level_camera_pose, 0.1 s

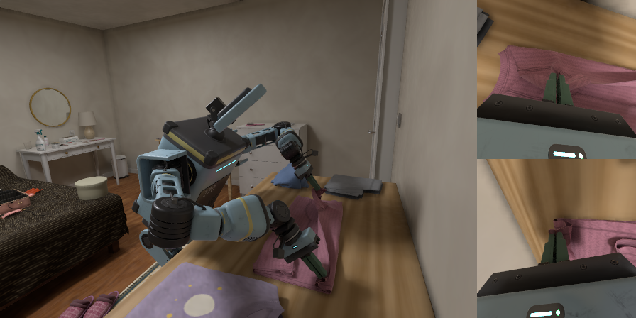R 215 504 659, 60 76 -27, -69 65 32, 2. L 340 422 1134, 55 79 -25, -42 0 -91, 5. Base. Camera 1333, -1 24 97, 100 4 0
R554626415560576473431565532002 L585606534555579475458500409005 B500500500

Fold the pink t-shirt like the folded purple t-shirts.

R552628416563572471434569530005 L580611536556579474458500409007
